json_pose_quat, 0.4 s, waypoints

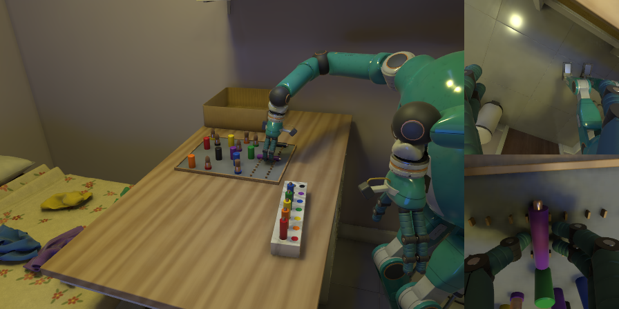R 495 -307 807, 14 -2 -99, 41 91 4, 24, tips 0 -21 146, 12 19 147, -12 20 147. L 375 378 955, 0 0 -100, 0 -100 0, 126, tips 0 75 145, 12 -74 147, -12 -74 147. Camera 706 899 1411, -5 -90 -44, -100 8 -4
{"right": {"position": [0.495, -0.307, 0.807], "rotation": [0.069, 0.212, 0.975, 0.004], "gripper": 0.024, "thumb": [0.000, -0.021, 0.146], "index": [0.012, 0.019, 0.147], "middle": [-0.012, 0.020, 0.147]}, "left": {"position": [0.375, 0.378, 0.955], "rotation": [0.000, 1.000, 0.000, 0.000], "gripper": 0.126, "thumb": [0.000, 0.075, 0.145], "index": [0.012, -0.074, 0.147], "middle": [-0.012, -0.074, 0.147]}}

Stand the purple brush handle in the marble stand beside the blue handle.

{"right": {"position": [0.495, -0.307, 0.806], "rotation": [0.070, 0.212, 0.975, 0.005], "gripper": 0.012, "thumb": [0.000, -0.015, 0.146], "index": [0.012, 0.014, 0.147], "middle": [-0.012, 0.014, 0.147]}}
